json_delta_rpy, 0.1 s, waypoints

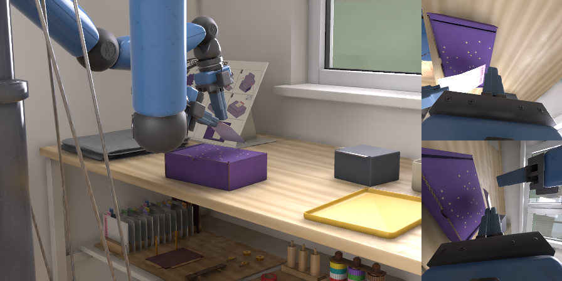R 565 -25 926, 88 -19 -42, 41 -9 91, 0. L 671 5 925, 13 -15 -98, 97 -20 16, 0. Base. Camera -773 -809 1166, 85 50 -18, 50 -86 -1

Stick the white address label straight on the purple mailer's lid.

{"right": {"position": {"x": -4.7, "y": 1.3, "z": -31.1}}, "left": {"position": {"x": -0.6, "y": -0.2, "z": 0.4}, "rotation": {"roll": 0.9, "pitch": 0.0, "yaw": 0.1}}, "base": {"forward": 0.1, "left": 0.0, "turn_left": 0.0}}
